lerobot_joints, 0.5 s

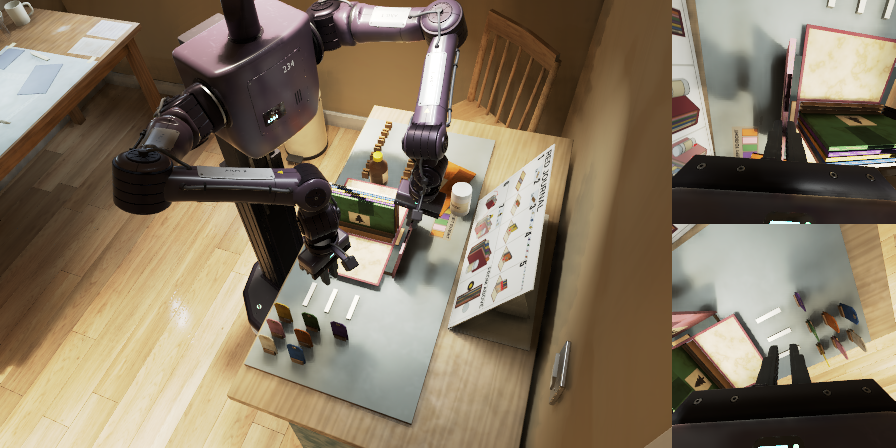R joints 122 41 -129 113 -66 16 -23, 449 -198 199, 0 0 -100, 0 -100 0, 14. L joints 101 22 -115 91 -68 20 -89, 468 75 139, -16 -7 -98, -91 -37 18, 5. Torso joints 821. Base. Camera 961 -565 1185, -48 39 -79, 72 69 -10
{"right_j1.pos": 122.3, "right_j2.pos": 40.8, "right_j3.pos": -128.6, "right_j4.pos": 113.0, "right_j5.pos": -66.2, "right_j6.pos": 15.7, "right_j7.pos": -22.6, "right_grip.pos": 13, "left_j1.pos": 101.2, "left_j2.pos": 21.8, "left_j3.pos": -115.4, "left_j4.pos": 90.8, "left_j5.pos": -68.0, "left_j6.pos": 20.3, "left_j7.pos": -89.2, "left_grip.pos": 4, "t1.pos": 820.7, "forward.pos": 0.0, "left.pos": 0.0, "turn_left.pos": 0.0}

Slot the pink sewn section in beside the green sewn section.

{"right_j1.pos": 122.3, "right_j2.pos": 40.9, "right_j3.pos": -128.6, "right_j4.pos": 113.1, "right_j5.pos": -66.1, "right_j6.pos": 15.5, "right_j7.pos": -22.6, "right_grip.pos": 13, "left_j1.pos": 111.1, "left_j2.pos": 21.8, "left_j3.pos": -115.6, "left_j4.pos": 92.7, "left_j5.pos": -71.2, "left_j6.pos": 28.5, "left_j7.pos": -88.1, "left_grip.pos": 0, "t1.pos": 821.8, "forward.pos": 0.1, "left.pos": -0.1, "turn_left.pos": 0.0}
